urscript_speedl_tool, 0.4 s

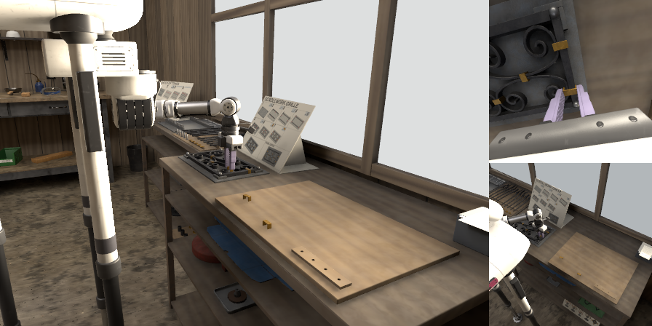R -51 385 1280, 0 100 -1, 50 0 -86, 25. Base. Camera 434, 0 28 96, 100 -1 0

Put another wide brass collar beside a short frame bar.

speedl(in_tool([0.001, 0.000, 0.008, 0.00, 0.00, 0.00]), a=5)
rq_move(255)
set_base([0.000, 0.000, 0.000])
